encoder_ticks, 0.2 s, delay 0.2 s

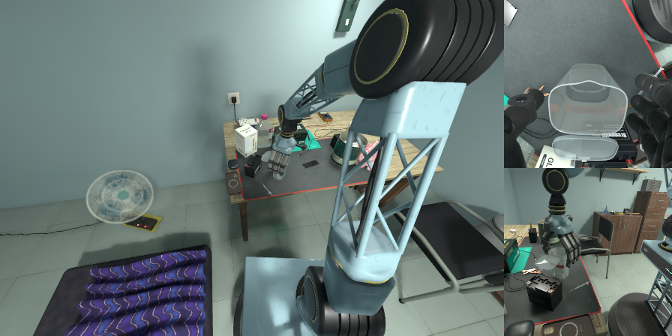R joints 2 22 11 113 -6 45 -139, 637 71 860, 0 -1 -100, -88 48 -1, 115, tips 0 -70 176, 30 68 178, 0 68 178, -30 68 178. Torso joints 346. Base. Head 2 48. Camera 19 206 1496, 67 2 -74, 3 -100 0
2066,2300,2169,3338,1977,2560,469,115,0,-70,176,30,68,178,0,68,178,-30,68,178,346,0,0,2048,2070,2595

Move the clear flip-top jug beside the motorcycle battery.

2066,2300,2169,3338,1977,2560,469,89,0,-57,176,30,53,178,0,53,178,-30,53,178,346,0,0,2048,2071,2595
